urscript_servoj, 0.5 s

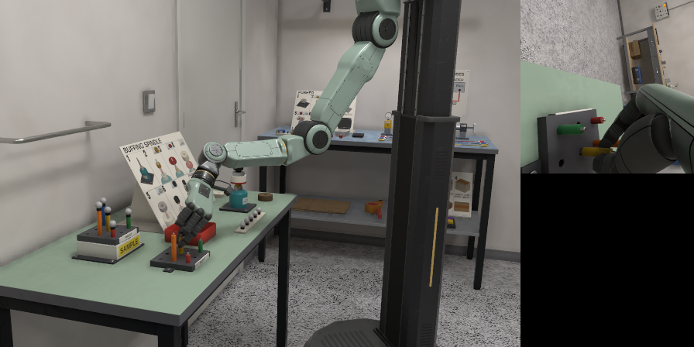R joints -15 29 61 40 -57 -105, 732 282 61, 56 7 -82, -10 99 2, 0, tips 20 42 149, 22 68 151, 8 54 78, -13 50 69. Torso joints 690. Base. Camera 831 1620 523, -22 -95 -21, -97 22 2
servoj([-0.2561, 0.5004, 1.0689, 0.6953, -0.9952, -1.8347])
rq_move(255)
set_thumb([0.020, 0.042, 0.149])
set_index([0.022, 0.068, 0.151])
set_middle([0.008, 0.054, 0.078])
set_ring([-0.013, 0.050, 0.069])
set_torso([0.690])
set_base([0.000, 0.000, 0.0000])

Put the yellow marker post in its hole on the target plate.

servoj([-0.2562, 0.5027, 1.0473, 0.7034, -0.9804, -1.8494])
rq_move(253)
set_thumb([0.020, 0.041, 0.149])
set_index([0.022, 0.069, 0.151])
set_base([0.000, 0.000, -0.0005])
